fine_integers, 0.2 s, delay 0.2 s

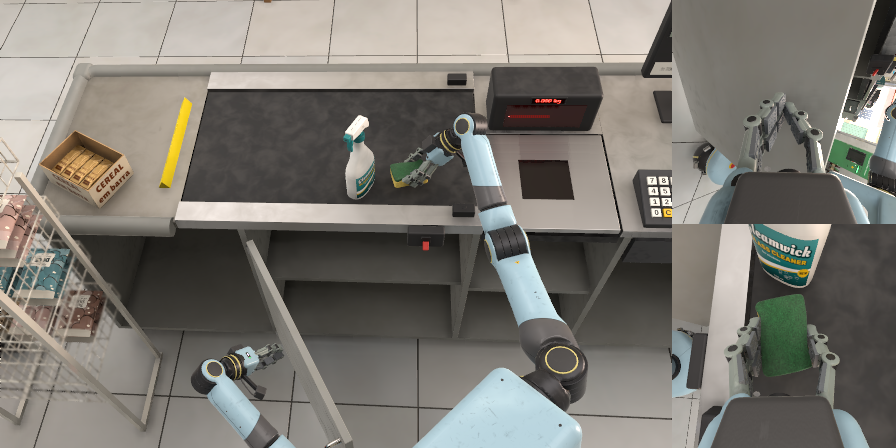R 727 -446 893, 42 50 -76, 77 -64 -1, 54. L 641 119 709, -2 -81 -58, -13 -57 81, 0. Camera -36 362 2305, 45 -32 -83, -66 -75 -7
72691,-44555,89311,-24410,-11341,-9082,5383,64114,11863,70924,21866,-1491,485,0

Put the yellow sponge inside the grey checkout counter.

72507,-44099,89291,-24403,-11348,-9091,5300,64112,11873,70926,21864,-1491,485,0
